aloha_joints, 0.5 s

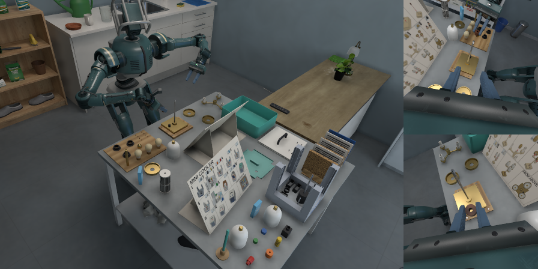R joints 65 56 -68 113 98 -56 151, 444 -101 197, 14 69 -71, 98 -21 -1, 24. L joints 90 73 -84 118 -54 56 -44, 412 166 288, 12 -76 -64, -99 -16 0, 45. Torso joints 366. Base. Camera 1527 -1063 1193, -48 61 -63, 74 67 8
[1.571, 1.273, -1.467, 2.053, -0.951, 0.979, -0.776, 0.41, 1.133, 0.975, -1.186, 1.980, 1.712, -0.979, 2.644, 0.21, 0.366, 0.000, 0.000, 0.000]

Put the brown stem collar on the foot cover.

[1.571, 1.273, -1.467, 2.053, -0.951, 0.979, -0.776, 0.41, 1.269, 0.821, -1.165, 1.997, 1.682, -1.074, 2.843, 0.00, 0.366, 0.000, 0.000, 0.000]
